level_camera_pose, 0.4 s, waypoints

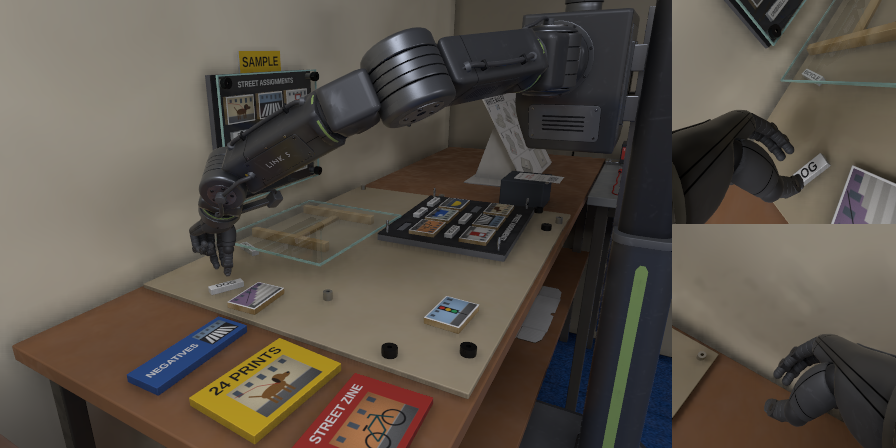R 199 191 1490, -1 100 0, -73 0 68, 24, tips 13 21 104, 20 57 105, 6 58 105, -8 34 55, -18 33 50. L -203 339 782, 0 100 0, 53 0 -85, 25, tips 13 -21 104, 20 -58 105, 6 -58 105, -8 -33 55, -18 -33 50. Base. Camera 394, -1 32 95, 100 2 0
R550548622499600500427500568024t500500500i500500500m500500500r500500500l500500500 L449585445500600500553500415025t500500500i500500500m500500500r500500500l500500500 B500500500

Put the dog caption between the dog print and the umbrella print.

R550548622500600500427500568024i500499500 L449592446500600500553500415024t500499500i500501500r500500499
